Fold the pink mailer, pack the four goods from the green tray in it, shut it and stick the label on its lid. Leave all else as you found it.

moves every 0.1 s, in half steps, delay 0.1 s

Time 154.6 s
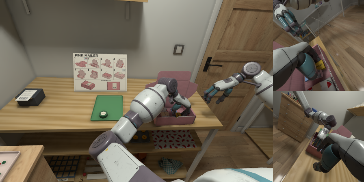C534 R629624419483599499402483493050t521523653i530593655m506593655e713609334 L578654412500600503401500489035t522470653i530415654m506415655e481626329

L500510500t500501500i500499500m500499500
hold
Li500499500m500499500
Lt500500499i500499500m500499500
Lt500503500i500497500m500497500
Lt500505500i500494500m500494500
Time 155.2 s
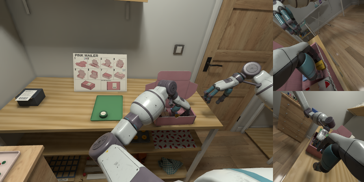C534 R629624419483599499402483493050t521523653i530593655m506593655e713609334 L578655412500600504401500489039t521472653i530413655m505413655e481626329

Li500496500
Lt500502500
hold
hold
L500456500
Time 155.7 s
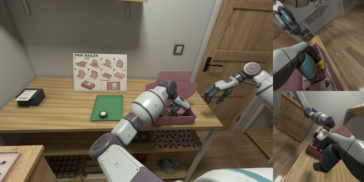C534 R629624419483599499402483493050t521523653i530593655m506593655e713609334 L578655412500600504401500489048t521477653i530408655m505407655e481626329

L497412500
L494388500i500499500
L485400498t500501500i500498500m500499500e486454526
L455428497500498500500t500505500i500495500m500495500
L421462498t500508500i500492500m500492500
